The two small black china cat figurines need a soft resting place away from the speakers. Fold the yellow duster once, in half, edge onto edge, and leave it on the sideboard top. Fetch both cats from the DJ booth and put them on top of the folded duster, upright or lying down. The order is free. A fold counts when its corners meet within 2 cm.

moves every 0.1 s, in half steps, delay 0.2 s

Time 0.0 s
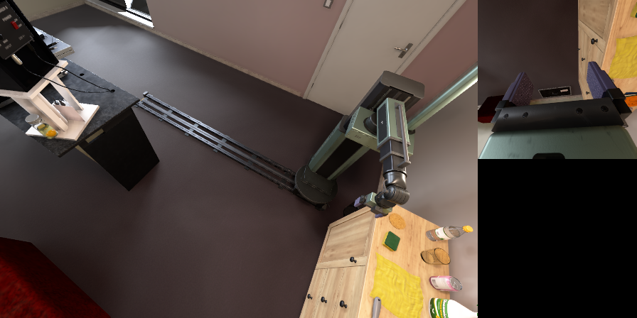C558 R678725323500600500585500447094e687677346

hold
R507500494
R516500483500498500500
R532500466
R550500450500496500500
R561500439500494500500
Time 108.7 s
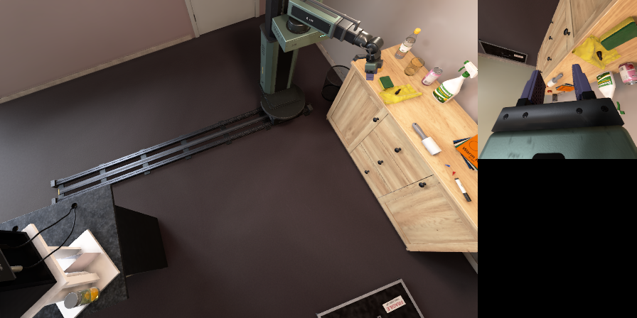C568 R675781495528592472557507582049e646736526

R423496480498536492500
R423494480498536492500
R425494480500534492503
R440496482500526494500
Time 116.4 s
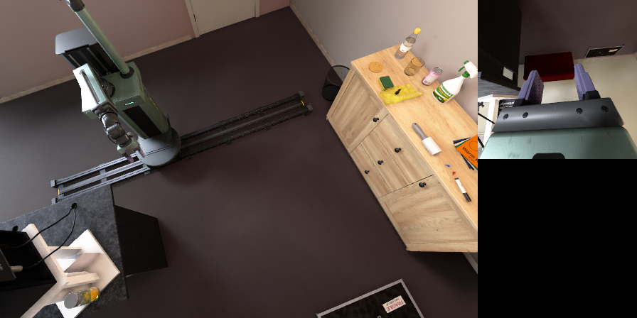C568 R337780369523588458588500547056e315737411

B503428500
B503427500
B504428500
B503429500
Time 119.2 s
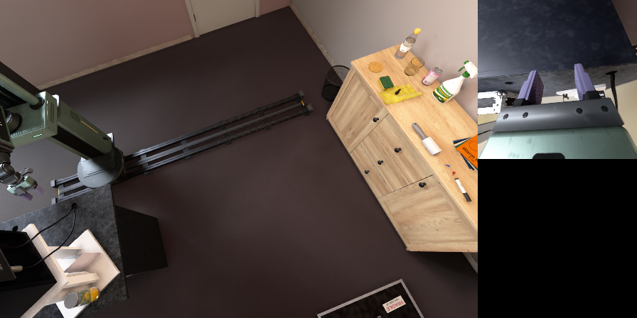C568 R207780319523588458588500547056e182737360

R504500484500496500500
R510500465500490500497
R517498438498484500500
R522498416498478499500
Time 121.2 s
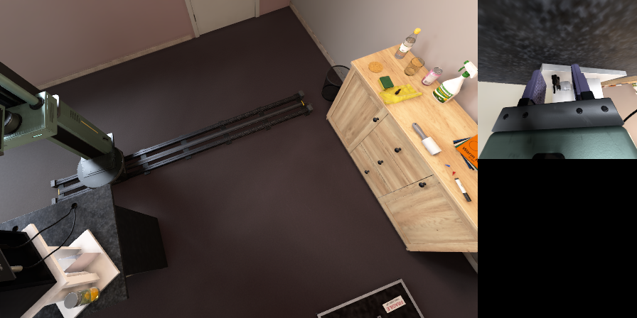C568 R235778233551585486521504598046e200737266

R515498486
hold
R500500500500500500500
hold
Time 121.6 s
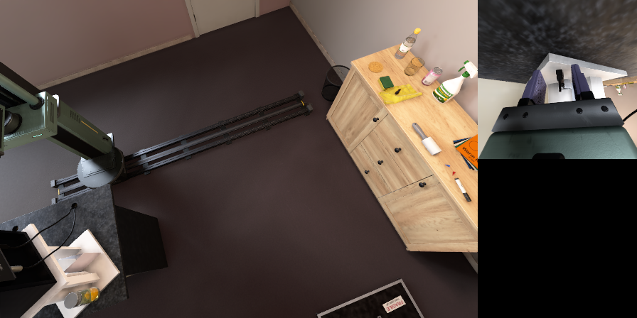C568 R240778227552585492510504599046e205737254

R502500500
R510502499499500504500
R520506499500498506500
R530510496501498510500
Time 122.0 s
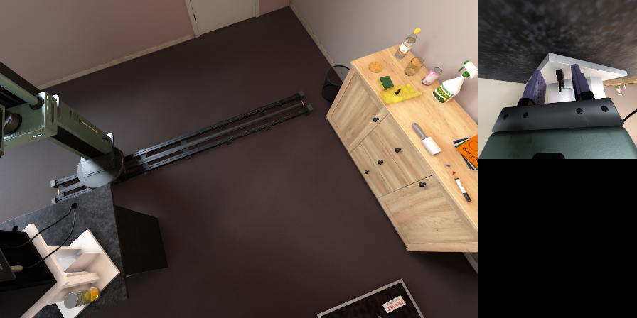C568 R240778227552585492509504599046e206737254

R534510496499498513500
R536510497499498513500
R536508497501498512500
R532508496501498510500
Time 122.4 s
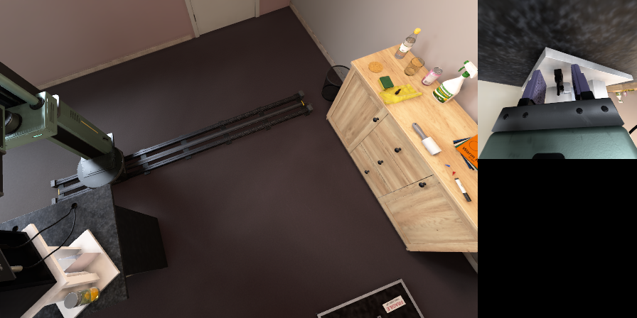C568 R248780226545589492507505600046e214737253

R526506496498498509500
R512502499
R502500500500500502500
R500500500
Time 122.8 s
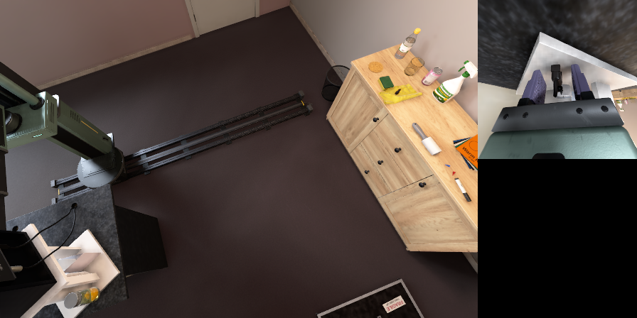C568 R254782226539592492505506600046e224737252

hold
hold
hold
R500500500500498500490
R500500500500498500476
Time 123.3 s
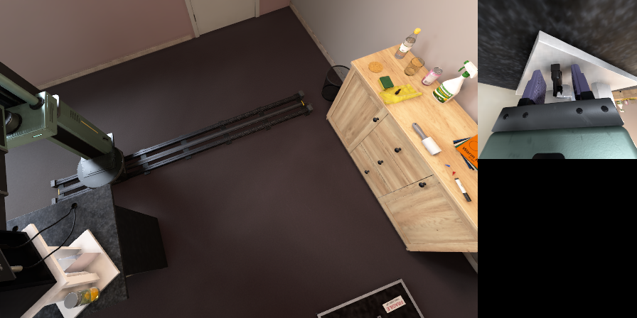C568 R254782226538592493506505600046e224737251

hold
R500500500500502500473
hold
hold
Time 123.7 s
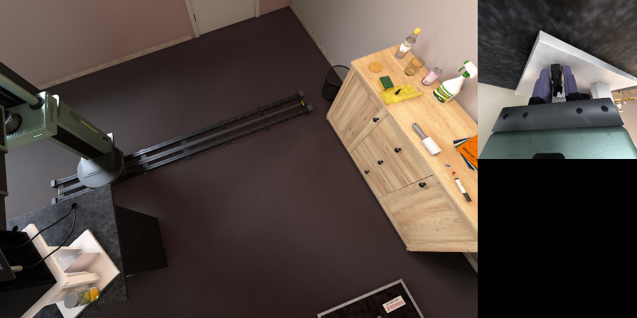C568 R254782226538592493505505600015e224737251

hold
hold
R500500500500500500490
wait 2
R500496500
R500488500e498488500
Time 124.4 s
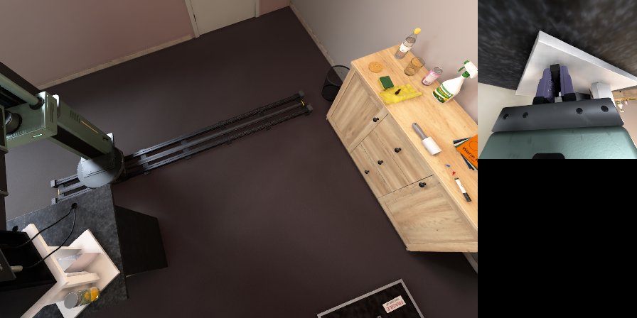C568 R254782226538592493506506600013e224737251

R500480500e498480500
R500482500e498482500
hold
hold
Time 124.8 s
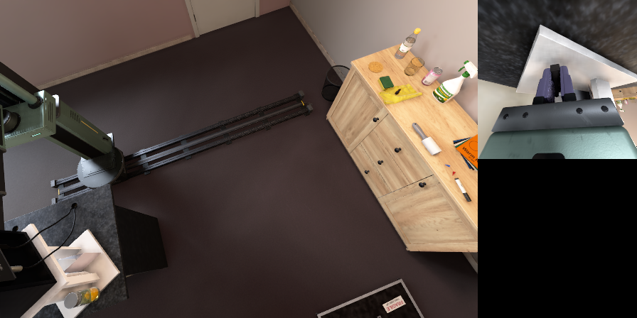C568 R254779226538592493505505600013e224734251

hold
hold
R490500511500502500500
R479500524500506500500
R469498539500510500500
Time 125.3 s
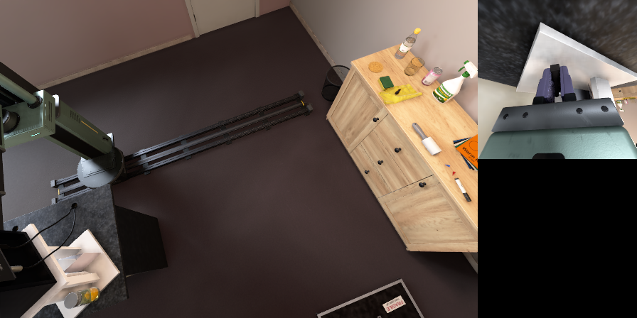C568 R254778226538592493505505600013e224733251

R463500551500514500500
R460500562500518500500
R462500570502520500500
R464500579502522500500
